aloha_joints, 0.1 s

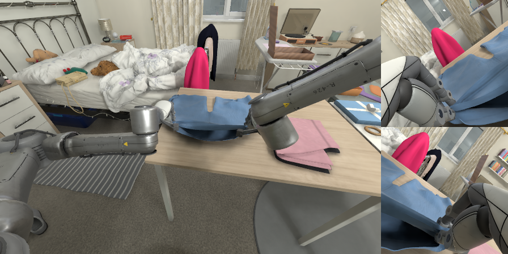R joints 120 48 -125 122 -148 62 -52, 642 -145 855, 42 0 -91, 91 -1 42, 0, tips 18 45 133, 26 54 136, 7 55 134, -11 51 132. L joints 50 58 -60 131 11 -81 82, 641 186 852, 41 0 -91, -91 1 -41, 0, tips 16 -38 135, 26 -55 136, 4 -55 137, -11 -51 132. Torso joints 549. Base. Camera 139 15 1257, 75 13 -65, 16 -99 0
[0.868, 1.015, -1.046, 2.290, 0.183, -1.421, 1.435, 0.00, 0.016, -0.038, 0.135, 0.026, -0.055, 0.136, 0.004, -0.055, 0.137, -0.011, -0.051, 0.132, 2.092, 0.836, -2.176, 2.121, -2.590, 1.081, -0.905, 0.00, 0.018, 0.045, 0.133, 0.026, 0.054, 0.136, 0.007, 0.055, 0.134, -0.011, 0.051, 0.132, 0.549, 0.000, 0.000, 0.000]

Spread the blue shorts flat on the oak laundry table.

[0.868, 1.015, -1.044, 2.291, 0.189, -1.425, 1.438, 0.00, 0.021, -0.076, 0.116, 0.019, -0.032, 0.124, 0.006, -0.040, 0.129, -0.011, -0.052, 0.131, 2.097, 0.834, -2.180, 2.119, -2.579, 1.069, -0.909, 0.00, 0.021, 0.077, 0.116, 0.019, 0.033, 0.125, 0.006, 0.046, 0.129, -0.011, 0.052, 0.132, 0.548, 0.000, 0.000, 0.000]
